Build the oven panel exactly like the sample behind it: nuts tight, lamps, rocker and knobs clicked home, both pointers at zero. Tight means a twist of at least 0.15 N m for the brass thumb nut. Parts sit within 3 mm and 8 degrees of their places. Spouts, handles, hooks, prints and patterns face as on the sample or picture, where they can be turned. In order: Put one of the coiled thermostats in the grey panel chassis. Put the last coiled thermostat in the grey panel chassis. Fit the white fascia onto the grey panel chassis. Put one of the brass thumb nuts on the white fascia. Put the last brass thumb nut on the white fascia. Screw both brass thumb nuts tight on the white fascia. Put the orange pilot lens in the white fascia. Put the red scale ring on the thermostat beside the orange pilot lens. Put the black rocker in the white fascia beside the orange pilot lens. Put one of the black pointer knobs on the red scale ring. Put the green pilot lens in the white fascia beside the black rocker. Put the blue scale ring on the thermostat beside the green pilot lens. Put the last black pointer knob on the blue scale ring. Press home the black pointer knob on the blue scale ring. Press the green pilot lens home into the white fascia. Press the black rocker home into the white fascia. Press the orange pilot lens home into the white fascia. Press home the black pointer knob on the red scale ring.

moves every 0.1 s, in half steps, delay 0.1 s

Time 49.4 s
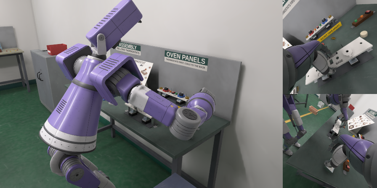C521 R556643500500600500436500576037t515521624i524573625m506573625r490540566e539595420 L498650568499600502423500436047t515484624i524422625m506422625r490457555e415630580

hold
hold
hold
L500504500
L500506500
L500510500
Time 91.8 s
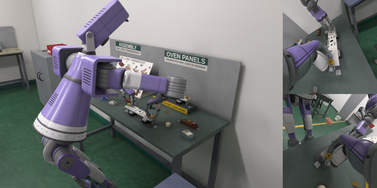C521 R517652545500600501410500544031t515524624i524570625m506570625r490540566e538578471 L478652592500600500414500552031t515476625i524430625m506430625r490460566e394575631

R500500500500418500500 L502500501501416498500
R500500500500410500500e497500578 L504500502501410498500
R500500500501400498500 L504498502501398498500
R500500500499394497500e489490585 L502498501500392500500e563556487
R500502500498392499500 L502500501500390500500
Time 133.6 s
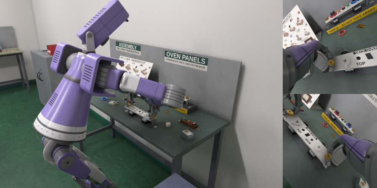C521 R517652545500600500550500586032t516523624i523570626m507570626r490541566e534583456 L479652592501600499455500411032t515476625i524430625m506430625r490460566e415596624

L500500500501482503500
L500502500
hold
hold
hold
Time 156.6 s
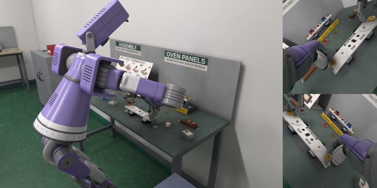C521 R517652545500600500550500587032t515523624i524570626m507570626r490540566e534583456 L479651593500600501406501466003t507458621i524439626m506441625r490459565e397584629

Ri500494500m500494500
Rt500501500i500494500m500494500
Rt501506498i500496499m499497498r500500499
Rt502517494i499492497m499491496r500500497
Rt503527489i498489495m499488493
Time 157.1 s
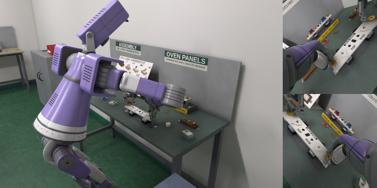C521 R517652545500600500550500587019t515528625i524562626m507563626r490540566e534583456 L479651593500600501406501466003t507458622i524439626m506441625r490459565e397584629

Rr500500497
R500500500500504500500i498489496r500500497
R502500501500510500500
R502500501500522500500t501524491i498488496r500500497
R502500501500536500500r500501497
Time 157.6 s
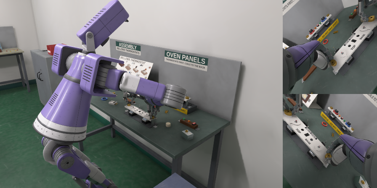C521 R517652545500600499554500584016t516531623i524562625m506562625r490541561e534584457 L479651593500600501406501466003t507458621i524439626m506441625r490459565e397584629

R502500501500548500500
R503500499500552500500t504525491r500501497e504524544
R503500499501552498500
R503500499501554498500
R503500497500554500500t510524491i497491496m499487494r500501499
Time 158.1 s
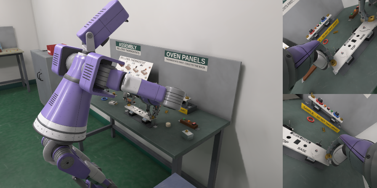C521 R517652545500600500584500555014t509532623i524559624m507563625r490542557e535589466 L479651593500600501406501466003t507458621i524439626m506441625r490459565e397584629

R503500497498552499500e497524549
R502502496498552499500t513522492i498493497m499486494
R499508497498546499500t507519493i499492498m499488496
R500508496499536502500t508520493
R500508496499520502500t508521492m499487495
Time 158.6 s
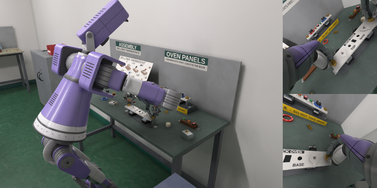C521 R518651546501600501599499515006t509537622i523555623m506561624r490543556e533596477 L479651593500600501406501466003t507458621i524439626m506441625r490459565e397584629

R498508495497510501500t509518493i498495498m499489495
Rt508514495i499497499m500491496
Rt508510497i499499499m500493497
Rt508508498i499500500m500494498
Rt508506499
R497506497499498502500t507504499i499501500m500496498 L496506489497498501500t508508503i500501500m500499500
R498502495499494502500t506497500i500506501m500501499r500499504e504490495 L496502489497494501500t508512503i500497500m500495500r500500501
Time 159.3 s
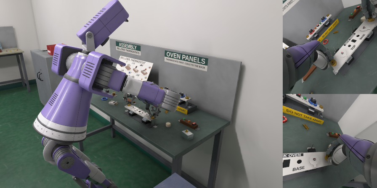C521 R518651545501600501600499509006t509537622i523556623m506561625r490543556e533598480 L479651593500600501406501466003t507458621i524439626m506441625r490459565e397584629

R500502496499484502500t505490502i501512502m500507500r500500507 L498500490497484501500t508517503i500493499m500490500
R499502497499474502500t504487502i501513502m500509501r500500507 L498502490500474500500t508517503i500492499m500490500
R498502499500458500500t502486502i501510501r500499506 L498504495500458500500t506515502
R498502499500438500500t501486502i500504500 L501504498500438500500t503509500e553532489
R501500498500424500500t500496501r500498503 L502500501500424500500t500502500
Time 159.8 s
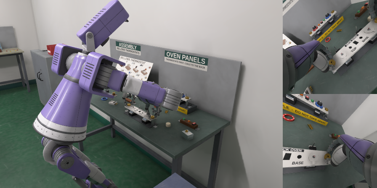C521 R517651545500600500597500526028t515526624i524569625m506569625r490542563e534595475 L478651592500600500413500450029t515475625i524431625m506431625r490459566e401587629

R501500498499422502500e501454426 L501500498500422500500
R500502500500428500500t500503500 L499502497500430500500t499498500
R499504502502442501500 L500504500500444500500e550530477
R500506500502460501500 L500508500501460503500
R500506500502474501500 L500508500501472503500
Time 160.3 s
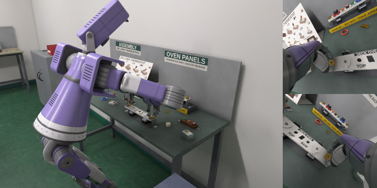C521 R517652545500600500564500577032t515523625i524570625m506570626r490540566e534586460 L478652592501600500457500410032t515477624i524430625m506430625r490459566e416596624

R500506500500484500500 L500506500500482500500
R500506500 L500504500
hold
L500502500
hold
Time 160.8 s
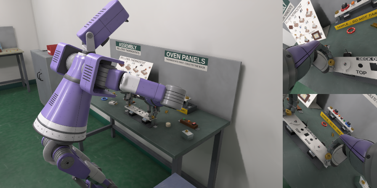C521 R517653545500600500553500585031t515524624i524570625m506570626r490540566e534584457 L478653592500600500471500404031t515477624i524430625m506430625r490459566e419599622

hold
Rt500506500i500495500m500494500 Lt500494500i500505500m500505500
Rt500510500i500489500 Lt500489500i500510500
Rt500505500m500494500 Li500507500m500505500
Rt500505500i500495500m500494500 L500502500t500495500i500505500m500505500
Rt500506498i499498499m500497499r500500499 Lt500501500i500501500m500505500
Rt501517494i498493497m499493496r500500497 Lt501489496i499506498m500504498
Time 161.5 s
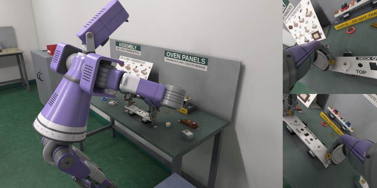C521 R517653545500600500553500585020t515528625i524563626m506564626r490540566e534584457 L478653592500600500471500404019t515471625i524437626m506436626r490459566e419599622

Rt503527489i498489495m499489494 Lt502478492i498510496m500507496r500500497
Rt503527489i498487495m499488494r500500497 Lt503472490i498512496m500509495
R502500501500504500500t503527490r500500497 L500502500500504500500t503472489i498513495m499510495
R502500501500512500500i498487496m500488495r500500497 L501502503500514500500t503472489i497514495r500500497
R502500501500528500500r500500497 L501502503500528500500m499511495
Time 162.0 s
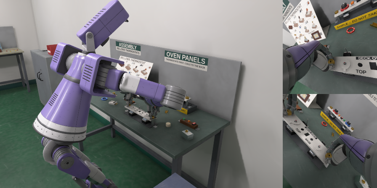C521 R517653545500600500554500584016t515531624i524562625m505562625r490540562e534585457 L478653592500600500470500405015t515469624i524438625m506438625r490459563e419599622

R502500501500544500500r500500497e505518533 L501500503502544501500r500500497e469472519
R502500501500554500500 L501500503502554501500t501472489m500510496r500499497
R502500501500558500500r500501497 L502502501500558500500t499472489m501509496
R503500499500558500500 L502502501498558499500e449466520
R503500499498560499500t509525491i497490496 L503502499500562500500t494474490m501506497r500499498
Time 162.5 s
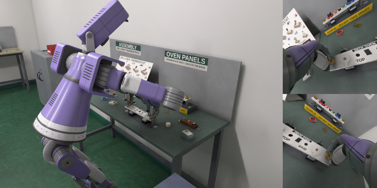C521 R517653545499600500578500563015t511532624i525561625m506563625r490540559e534590465 L478653592500600500441500419015t520469624i523438625m505440624r490459559e410593626

R503500499498558499500t511523491r500501499e497526558 L503500497500560500500t490474490i499514496m501504498r500499498
R503500497498554499500t514523492i497492497 L504502495500556500500t489475490
R504500495500544500500t516522492r500502499 L503502497498544499500t488479492m501503499r500499499
R502500496500526500500t517522492 L502502496498528499500t487479492i499511496
R500500500499512502500t517522492i498490496m499490495 Lt486479492m501502499
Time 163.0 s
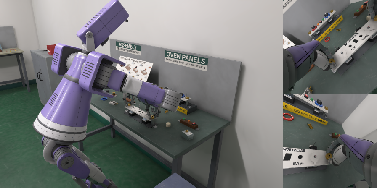C521 R517653545500600501599500516013t507533623i524560625m506562625r490542556e533597477 L478653592500600501409500458014t523468624i524437626m505441624r490457556e399586629

Rt518521493m499491496 L504502495500508500500t486480492m501501499
Li498513496
Lt486479492
R500500500500502500500t518522492i497489496 Lt486477491i498514496m501503499
Lt485476490i498515495
Li498514495
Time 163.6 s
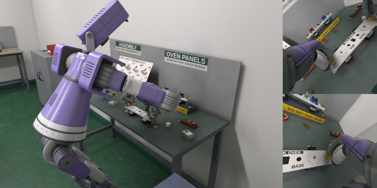C521 R517653545500600500599500511013t509533623i525561625m506561624r490543556e533598478 L478653592500600501407501463014t522468624i524437626m505441624r490457556e398585629

R501500503t510511497i498494498m500496498 Lt494488497i499507498m500501499
Rt499500500i500499500m500501500 Lt501500500i499500500m500500499
Rt500499500i500501500 Lt500501500i500499500m500499500
Rt501498500i500502500m500502500 Lt499502500i500498500m500498500
Rt502498500i500503500m500502500 Lt499502500i500497500m500497501
Rt502498500i500503500m500503500 Lt499503500i500496500m500496500
Rt505493500i500506500m500506500r500498504 Lt496507500i500494500m501492501r500502504
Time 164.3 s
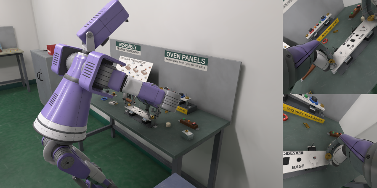C521 R517653545500600500599500510018t507530623i525563625m506563624r490543556e532598479 L478653592500600501407500464019t523471624i524435626m505439624r490457556e398585629

Rt507492501i499505501r500499505 Lt493507500i500494500m501492501r500503506
Rt506494501m501504501r500499505 Lt491507500r500503507
Rt503498501r500499506 Lt492505500i500497500r500501505
R500496500t501501501i499502500r500499505 L499498502t494503500r500500504
R500490500t501501500r500499504 L499490502
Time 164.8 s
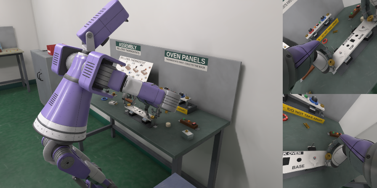C521 R517653545500600500599500510032t514522624i524569626m506570625r490541562e532598479 L478653592500600500406500465034t515478624i524429625m506430625r490460563e398585629

R513478500500496500500t501501500 L493476510t500499500i500501500
R540470499500488500500 L481464527500498500500t502497500
R571470500500480500500r500500501e515450449 L466460550t503497500i500502500
R593482499500474500500e511448437 L452470570499496502500
R605492498500470500500e505454432 L444478584500496500500
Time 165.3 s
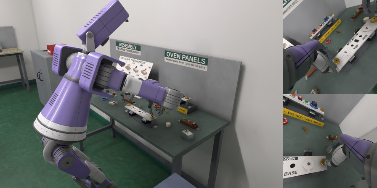C521 R525648545500600500598500518032t515523624i523570625m507570625r490540566e534592474 L475647597500600501407500464033t514477624i524429625m506430625r490460565e390580630

R606498498500468500500e498466437 L443484586500496500500
R611500498501466498500e496470447 L442484588500496500500
R608500499503468499500 L445486587500496500500
R609502497502468501500 L445488585500496500500
R610500500500468500500 L449486578500496500500
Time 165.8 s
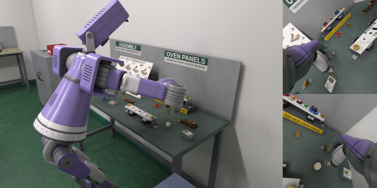C521 R552647545500600500590500544032t515523624i523570625m507570625r490541566e535583460 L460642618500600500408500460032t515477624i524430625m506430625r490460565e366572624

R602512499501472498500 L458490562
R584528499503476499500 L472494542500498500500
R555540499500484500500 L484496526
R529542500500492500500 L491498514
R506532501
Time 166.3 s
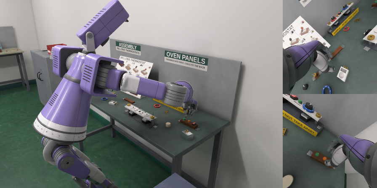C521 R575651545499600500577501563032t515523624i523571625m507570625r490541566e535582460 L450640632501600500409500458032t515477624i524430625m506430625r490460565e356570618

R500520500
Re501496503
hold
hold
hold
